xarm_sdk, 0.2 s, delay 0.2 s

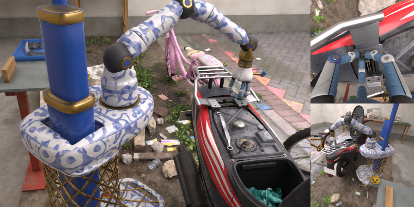R 550 -276 54, -1 0 -100, -99 -14 1, 16, tips 0 -17 146, 13 8 145, -15 7 146. Base. Camera -671 -775 705, 68 55 -49, 64 -76 3
arm.set_servo_cartesian([550.4, -276.3, 54.3, 179.6, 0.3, -81.8])
arm.set_gripper_position(97)
arm.move_thumb(0.0, -16.9, 145.6)
arm.move_index(12.5, 8.1, 145.2)
arm.move_middle(-14.7, 7.1, 145.8)
base.move(0.0, 0.0, 0.0)

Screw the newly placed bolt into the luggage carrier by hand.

arm.set_servo_cartesian([550.4, -275.8, 59.4, 179.9, 0.6, -26.3])
arm.set_gripper_position(119)
arm.move_thumb(0.0, -17.9, 146.5)
arm.move_index(15.7, 9.1, 146.2)
arm.move_middle(-16.0, 9.1, 146.7)
base.move(-0.1, 0.0, 0.0)
